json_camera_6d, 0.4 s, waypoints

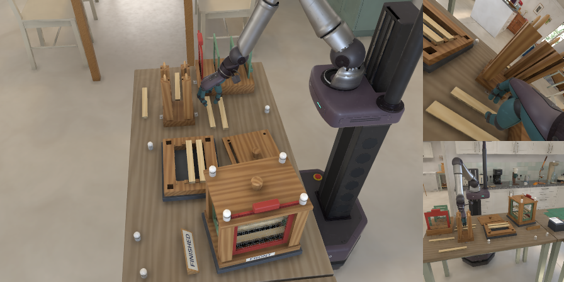R -4 -164 1598, 0 70 72, -99 10 -10, 26, tips 15 26 124, 24 68 126, 6 67 125, -10 40 66, -22 39 60. Base. Camera 1915, 0 -70 -72
{"arm": {"position": [-0.004, -0.164, 1.598], "rotation": [0.137, 0.710, -0.690, -0.991, 0.097, -0.096], "gripper": 0.026, "thumb": [0.015, 0.026, 0.124], "index": [0.024, 0.068, 0.126], "middle": [0.006, 0.067, 0.125], "ring": [-0.010, 0.040, 0.066], "little": [-0.022, 0.039, 0.060]}, "base": [0.000, 0.000, 0.000]}

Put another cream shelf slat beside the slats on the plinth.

{"arm": {"position": [-0.005, -0.156, 1.604], "rotation": [0.137, 0.710, -0.691, -0.991, 0.097, -0.096], "gripper": 0.030, "thumb": [0.015, 0.023, 0.124], "index": [0.024, 0.071, 0.125], "middle": [0.006, 0.070, 0.125], "ring": [-0.010, 0.040, 0.066], "little": [-0.022, 0.039, 0.060]}, "base": [0.000, 0.000, 0.000]}
